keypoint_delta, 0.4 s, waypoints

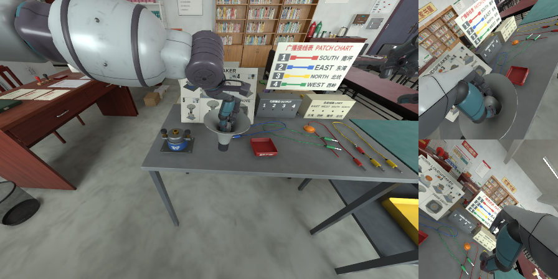R 461 129 348, 19 91 38, 1 -39 92, 40, tips 22 17 145, 22 99 147, 9 54 93. L 64 297 424, -3 100 0, -53 -1 -85, 26, tips 22 -34 153, 30 -82 154, 5 -79 154. Base. Camera 1273, 0 66 75, 100 0 0

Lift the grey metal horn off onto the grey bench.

R499500500501502496502498505t499500500i499500499m500500501 L503541499503501524510500476t503462485i498525491m502513495 B501499500
